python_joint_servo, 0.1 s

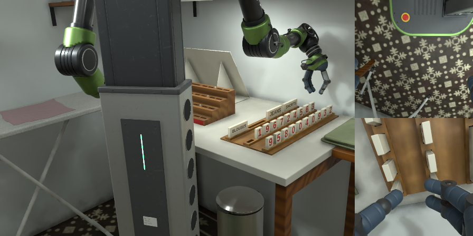R joints 22 21 72 -41 -100 -80, 521 -479 983, 2 -4 -100, 59 81 -2, 26, tips 0 -22 146, 12 21 147, -12 21 147. L joints -4 -34 89 -1 -93 -1, 92 221 773, 2 -1 -100, -100 9 -3, 126, tips 0 75 145, 12 -74 147, -12 -74 147. Torso joints 816. Base. Camera -1035 -438 1398, 88 33 -33, 33 -94 -7
right.servo_j([0.384, 0.367, 1.264, -0.714, -1.744, -1.400])
right.gripper.move(0.026)
right.move_thumb(0.000, -0.022, 0.146)
right.move_index(0.012, 0.021, 0.147)
right.move_middle(-0.012, 0.021, 0.147)
left.servo_j([-0.071, -0.601, 1.553, -0.012, -1.624, -0.020])
left.gripper.move(0.126)
left.move_thumb(0.000, 0.075, 0.145)
left.move_index(0.012, -0.074, 0.147)
left.move_middle(-0.012, -0.074, 0.147)
torso.move(0.816)
base.move(0.000, 0.000, 0.000)

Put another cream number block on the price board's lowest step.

right.servo_j([0.477, 0.446, 1.084, -0.668, -1.567, -1.487])
left.servo_j([-0.072, -0.600, 1.553, -0.012, -1.624, -0.019])
